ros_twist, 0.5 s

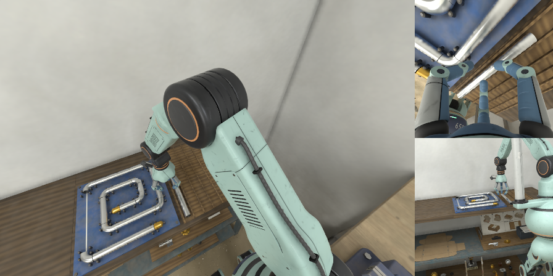R 449 164 866, 0 0 -100, 25 -97 0, 43, tips 0 -30 147, 26 15 147, -26 15 147. Base. Camera 45 173 1529, 63 -32 -71, -45 -89 0

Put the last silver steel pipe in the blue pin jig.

twist: {linear: {x: 0.040, y: -0.067, z: -0.019}, angular: {x: 0.01, y: 0.00, z: -0.43}}
gripper: {position: 0.043}
thumb: {thumb_x: 0.000, thumb_y: 0.000, thumb_z: 0.000}
index: {index_x: 0.000, index_y: 0.000, index_z: 0.000}
middle: {middle_x: 0.000, middle_y: 0.000, middle_z: 0.000}
cmd_vel: {linear: {x: 0.000, y: 0.000}, angular: {z: 0.000}}
